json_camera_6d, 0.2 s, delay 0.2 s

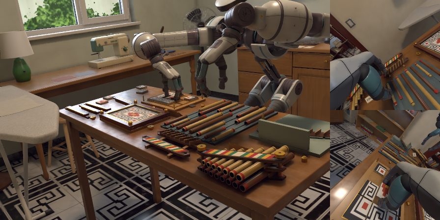R 35 -76 1607, 6 93 35, 65 23 -72, 54, tips 21 21 153, 30 95 155, 6 95 154. L 167 -81 1124, 10 95 31, 82 -25 51, 58, tips 22 -19 153, 30 -97 155, 6 -97 155. Base. Camera 1265, -10 -95 -31
{"right": {"position": [0.035, -0.076, 1.607], "rotation": [0.757, -0.270, 0.596, 0.651, 0.231, -0.723], "gripper": 0.054, "thumb": [0.021, 0.021, 0.153], "index": [0.030, 0.095, 0.155], "middle": [0.006, 0.095, 0.154]}, "left": {"position": [0.167, -0.081, 1.124], "rotation": [-0.561, -0.201, 0.803, 0.822, -0.252, 0.512], "gripper": 0.058, "thumb": [0.022, -0.019, 0.153], "index": [0.030, -0.097, 0.155], "middle": [0.006, -0.097, 0.155]}, "base": [0.000, 0.000, 0.000]}

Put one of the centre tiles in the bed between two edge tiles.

{"right": {"position": [0.028, -0.083, 1.613], "rotation": [0.757, -0.271, 0.595, 0.654, 0.321, -0.685], "gripper": 0.055, "thumb": [0.021, 0.020, 0.153], "index": [0.030, 0.095, 0.155], "middle": [0.006, 0.095, 0.154]}, "left": {"position": [0.168, -0.080, 1.124], "rotation": [-0.562, -0.202, 0.802, 0.821, -0.252, 0.512], "gripper": 0.058, "thumb": [0.021, -0.019, 0.153], "index": [0.030, -0.097, 0.155], "middle": [0.006, -0.097, 0.155]}, "base": [0.000, 0.000, 0.000]}
